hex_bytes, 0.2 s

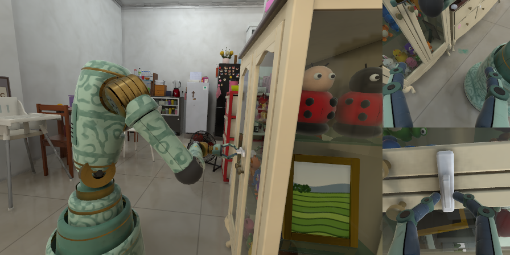R 200 221 719, 99 0 -11, 0 -100 0, 13, tips 0 -12 97, 0 12 97. L -122 199 889, 52 51 -69, -84 14 -52, 83, tips 0 50 96, 0 -49 97. Camera 978, 1 17 99, 100 -4 0

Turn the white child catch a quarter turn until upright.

7FA802869800800800F498008278018007D2801800800800800800800000800800800800800800
